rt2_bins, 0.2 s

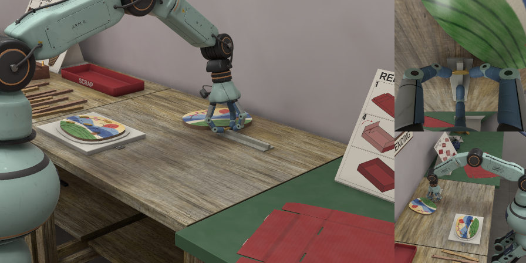R 636 -43 17, 2 -24 -97, 89 -43 12, 35, tips 0 -25 133, 23 13 133, -22 13 132. Base. Camera -548 -1307 660, 60 72 -35, 77 -64 1

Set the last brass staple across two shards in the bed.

0 128 128 128 128 128 128 201 128 129 127 126 128 126 130 126 127 128 128 128
